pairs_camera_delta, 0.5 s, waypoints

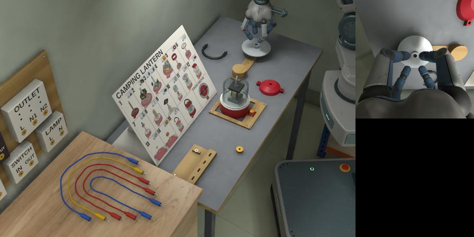R 320 -335 2046, 3 69 73, -97 19 -14, 37, tips 0 -29 157, 28 0 157, 0 28 157, -28 0 157. Base. Camera 1370, -3 -68 -73

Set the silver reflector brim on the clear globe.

position x=+0 y=+30 z=+31 rotation rx=+0.0 ry=+1.3 rz=+1.3 thumb thumb_x=+0 thumb_y=+1 thumb_z=+0 index index_x=+0 index_y=+0 index_z=+0 middle middle_x=+0 middle_y=+0 middle_z=+0 ring ring_x=+0 ring_y=+0 ring_z=+0 | base forward=+0 left=+0 turn_left=+0.0
